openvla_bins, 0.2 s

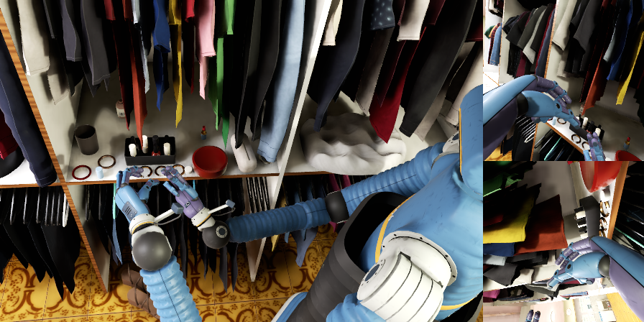R -211 42 1244, -48 -61 -63, -44 -45 78, 32, tips 15 18 145, 24 65 142, 6 65 142, -9 31 70. L -250 47 1118, 12 -43 90, 83 54 15, 35, tips 15 -17 145, 24 -67 142, 7 -66 142, -9 -32 70. Camera 2058, 9 -64 -77

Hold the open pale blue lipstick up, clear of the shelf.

111 151 143 98 93 138 71 128 128 128 128 128 128 128 128 128 128 128 128 142 125 167 110 105 154 84 128 128 128 128 128 128 128 128 128 128 128 128
